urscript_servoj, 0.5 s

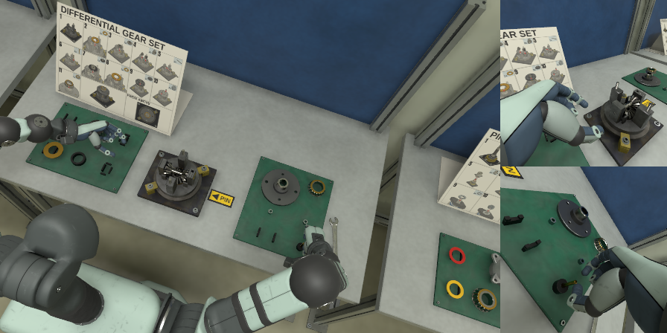R joints 151 30 -42 118 -32 -1 -54, 416 -424 922, 0 0 -100, 98 18 0, 9, tips 14 24 91, 15 55 92, 6 37 62, -8 34 56. L joints 138 73 44 123 24 -14 -25, 455 163 1043, -13 -73 -67, -98 18 0, 22, tips 12 -15 104, 13 -63 105, 5 -37 62, -8 -34 56. Torso joints 715. Base. Camera 33 -221 2039, 45 2 -89, 31 -94 13
servoj([2.6384, 0.5309, -0.7365, 2.0535, -0.5547, -0.0150, -0.9486]) # right
rq_move(227) # right
set_thumb([0.014, 0.024, 0.091]) # right
set_index([0.015, 0.055, 0.092]) # right
set_middle([0.006, 0.037, 0.062]) # right
set_ring([-0.008, 0.034, 0.056]) # right
servoj([2.4018, 1.2805, 0.7620, 2.1506, 0.4217, -0.2357, -0.4278]) # left
rq_move(184) # left
set_thumb([0.012, -0.015, 0.104]) # left
set_index([0.013, -0.063, 0.105]) # left
set_middle([0.005, -0.037, 0.062]) # left
set_ring([-0.008, -0.034, 0.056]) # left
set_torso([0.715])
set_base([0.000, 0.000, 0.0000])

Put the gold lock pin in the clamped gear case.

servoj([2.5890, 0.5657, -0.7122, 2.0414, -0.5575, 0.0221, -0.9702]) # right
rq_move(226) # right
set_middle([0.005, 0.037, 0.062]) # right
set_thumb([0.013, -0.015, 0.104]) # left
set_index([0.013, -0.064, 0.105]) # left
set_middle([0.006, -0.037, 0.063]) # left
set_base([0.000, 0.000, -0.0003])
